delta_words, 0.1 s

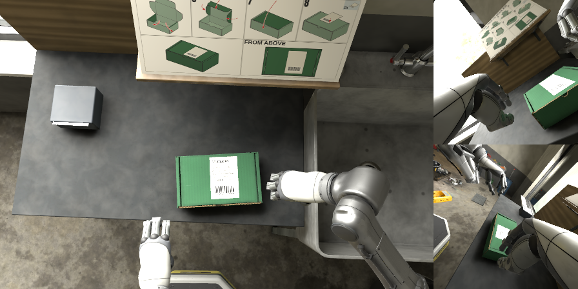R 175 915 62, -3 100 -1, -98 -3 21, 14, tips 16 35 135, 25 65 136, 7 66 136, -11 65 131. L -123 919 -25, -7 87 50, 7 50 -86, 16, tips 16 -34 134, 24 -66 136, 6 -67 135, -11 -67 131. Base. Camera 1079, 1 98 20, 100 -1 0

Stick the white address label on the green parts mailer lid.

R right 7 up 2 near 4 tipnear 1 open 1t500500500i500500500m500500500 L right 0 open 1t500500500 B500500500
